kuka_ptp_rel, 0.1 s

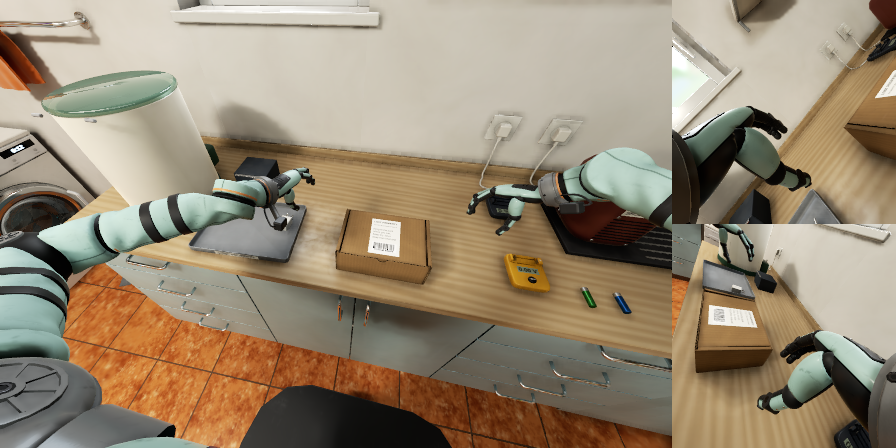R joints 73 66 -72 79 141 -59 -12, 554 -222 165, -18 25 -95, 69 72 6, 60, tips 13 3 104, 18 75 105, 4 76 105. L joints 43 68 -46 117 33 -47 73, 548 208 171, 47 -16 -87, -82 28 -50, 62, tips 12 -2 104, 18 -76 106, 3 -76 105. Torso joints 301. Base. Head 13 43. Camera 109 18 570, 66 16 -74, 22 -97 -2

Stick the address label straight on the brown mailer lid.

END
